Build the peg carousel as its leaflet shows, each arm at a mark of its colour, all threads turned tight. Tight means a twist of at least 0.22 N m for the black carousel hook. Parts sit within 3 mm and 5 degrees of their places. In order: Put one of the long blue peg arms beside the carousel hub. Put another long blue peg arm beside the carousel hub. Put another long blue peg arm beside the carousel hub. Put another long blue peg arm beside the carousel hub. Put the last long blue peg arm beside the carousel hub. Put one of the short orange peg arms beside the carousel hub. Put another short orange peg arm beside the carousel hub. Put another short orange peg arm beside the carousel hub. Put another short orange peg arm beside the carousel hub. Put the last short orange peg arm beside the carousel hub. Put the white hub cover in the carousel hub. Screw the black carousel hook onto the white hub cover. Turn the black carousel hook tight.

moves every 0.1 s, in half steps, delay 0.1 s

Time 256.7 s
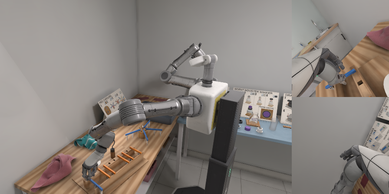C521 R606561699444492582573541554104t509490633i525612635m507613635r489613631e547606638 L421698452495600495563507577015t516465634i526434635m506434635r489456571e484589430

L504496500
hold
hold
hold
L502498504
hold
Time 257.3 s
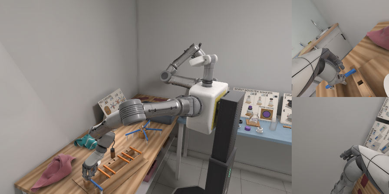C521 R606561698444492582573541554104t509490633i525612635m507613635r489613631e547606638 L421698452496600495563507577015t516465634i526434635m506434635r489456571e485589430

hold
hold
L504510500500502500500
L504526498500504500500
L504532498
L502526500t500499500i500502500m500501500
